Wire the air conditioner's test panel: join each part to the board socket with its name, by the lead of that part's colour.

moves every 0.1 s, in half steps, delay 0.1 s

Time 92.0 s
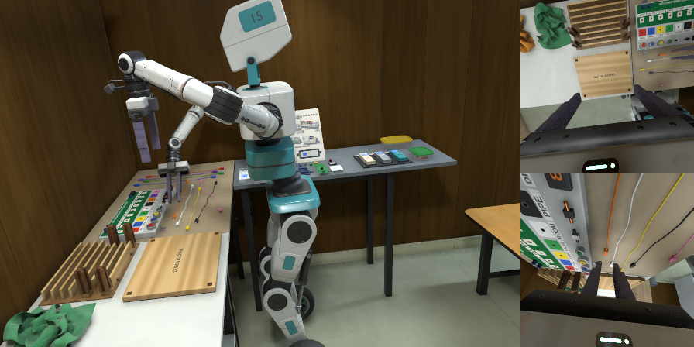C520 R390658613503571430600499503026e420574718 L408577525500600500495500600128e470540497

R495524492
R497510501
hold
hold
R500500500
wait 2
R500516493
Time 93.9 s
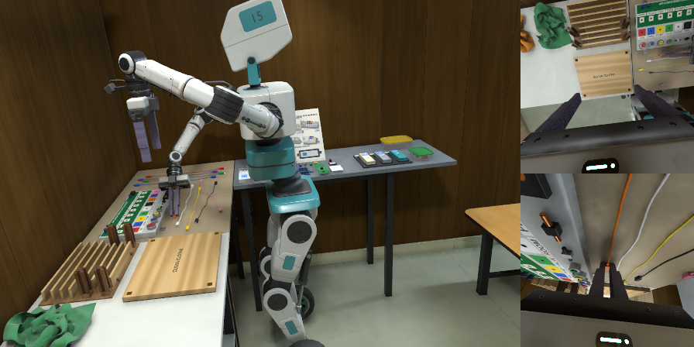C520 R389669611502570429600500503010e420583714 L408577525500600500495500600128e470540497

R499466502504496505500e494460501
R496424502503490509500e494432506
R493394507504482512500
R480382516507474514500
R466384523509466520500
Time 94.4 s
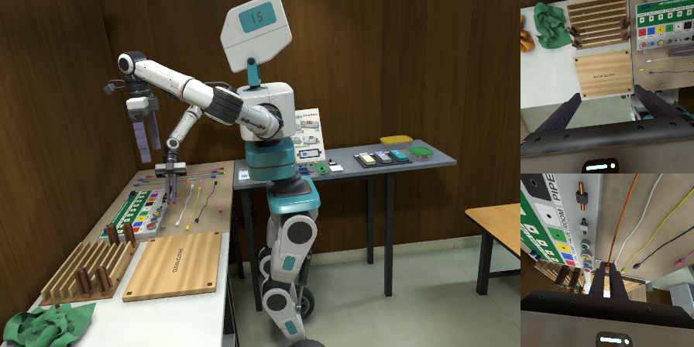C520 R387648612504574433598509516010e419568717 L408577525500600500495500600128e470541497

R452408541514458530500e505452503
R442434560522454540500e502456497
R439460573526452548500e504458498
R439480580530452550500
R437492583530454553500
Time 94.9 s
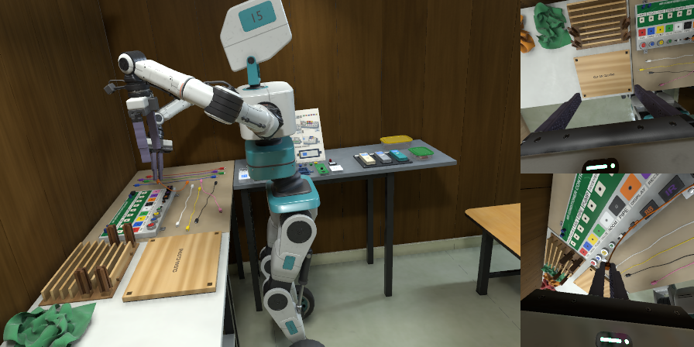C520 R372632629499587450573535559010e421556718 L408577525500600500495500600128e470540497

R439500584532456554500
R442506586532456557500e518476524
R441508588532454557500e523480531
R441512588532454557500e526492538
R442518586531456556500e526502541
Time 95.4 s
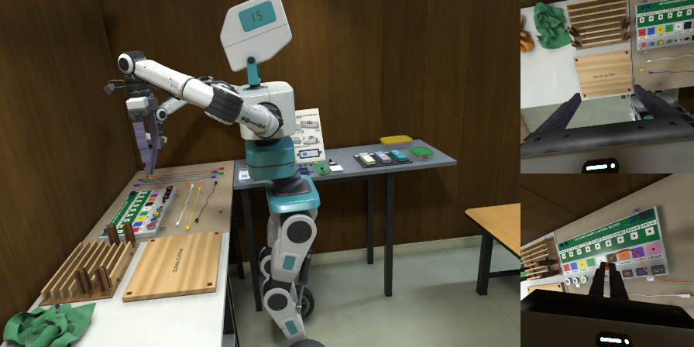C520 R357633650471591469525539589010e425552723 L408577525500600500495500600128e470540497

R444530583532456554500e524512540
R445538581530456553500e524538544
R450554575528460549500e522556543
R457566563526464545500
R473570542520474532500
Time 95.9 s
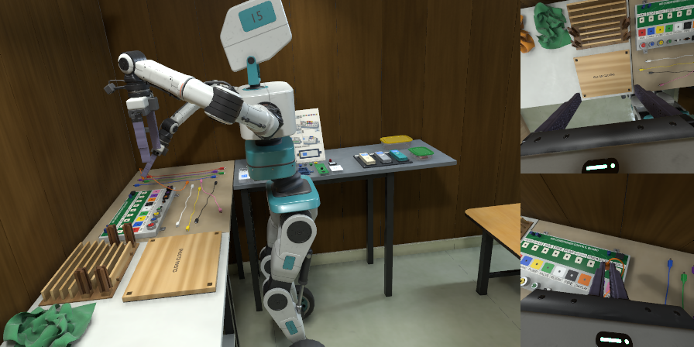C520 R342644672441577474473511596010e432559735 L408577525500600500495500600128e470540497

R485566524511484519500
R491546511
R498524503502498504500
R500508500
hold
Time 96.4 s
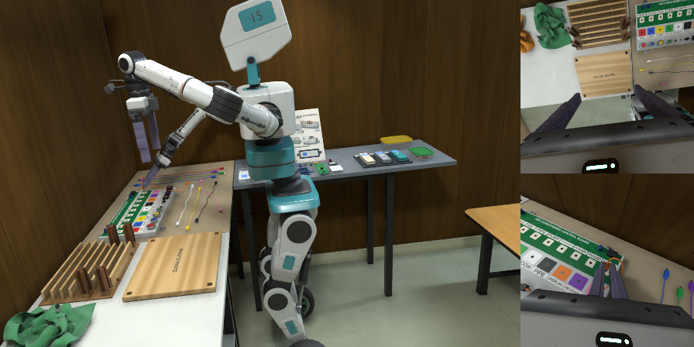C520 R339656676434571473462499593010e433571737 L408577525500600500495500600128e470540497

hold
hold
R498506499
R498512499
R498516499
R500516500
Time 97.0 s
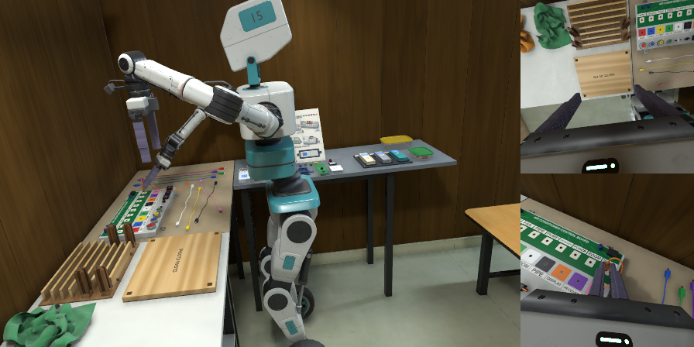C520 R339658676434571473462500593010e432571736 L408577525500600500495500600128e470540497

R502516501499498497500
R502516501
R503524502502500497500
R507530504503502495500
R507538507
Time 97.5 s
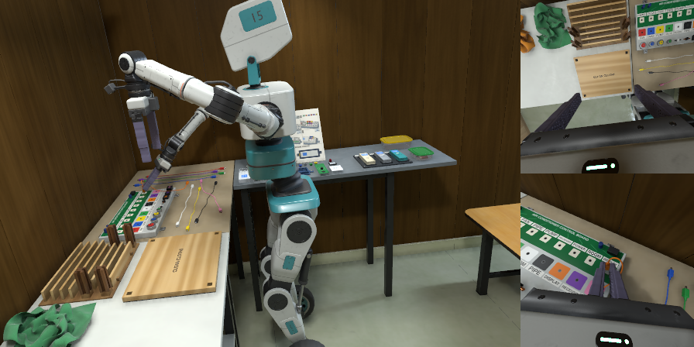C520 R339660676435571473461500592010e432573736 L408577525500600500495500600128e470540497

R511542509503502492500
R511540509504502491500
hold
hold
R505520503503500495500
R500504500500500500516
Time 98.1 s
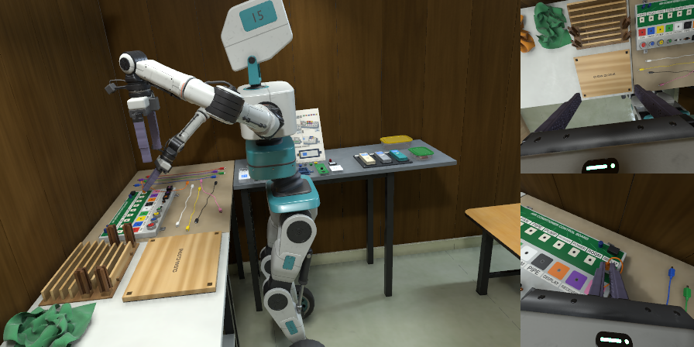C520 R339661676434570473462500592010e432575736 L408577525500600500495500600128e470540497

R500502500
R498500499
Re493490493
hold
R500500500
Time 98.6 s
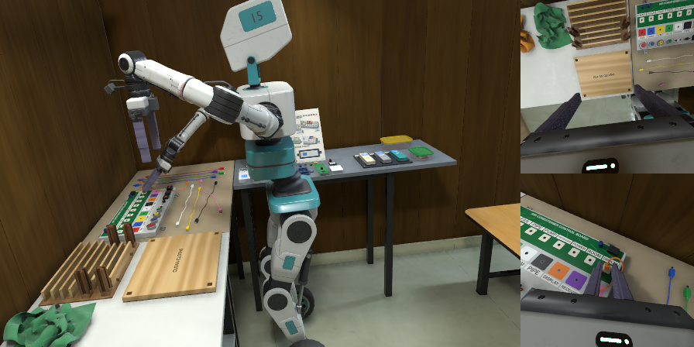C520 R339661676434570473462500592026e432574736 L408577525500600500495500600128e470540497

R503498502
R514484504
R527462510503498499500
R548436521509494497500
R565418532516490494500e552440545
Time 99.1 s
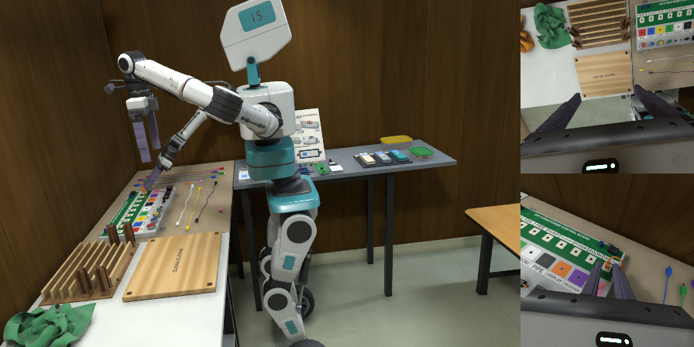C520 R342657677435571473461499592026e434571738 L407577525500600500495500600128e470540497

R575412539528484490500e561448546
R582418543542474487500e554456535
R576436544557464482500e535464520
R567458543566460478500
R558482542571458474500
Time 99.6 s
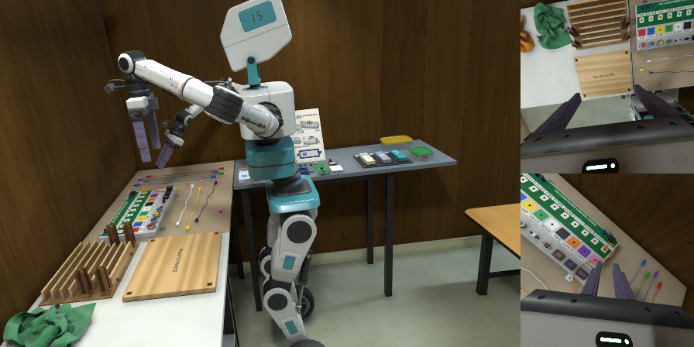C520 R361636688446583486443476579026e448558749 L408577525500600500495500600128e470540497

R551496540573458468500
R550512537572460463500
R550526533568466458500e430484431
R551542528565472451500e421500416
R548554526561474449500e418526406
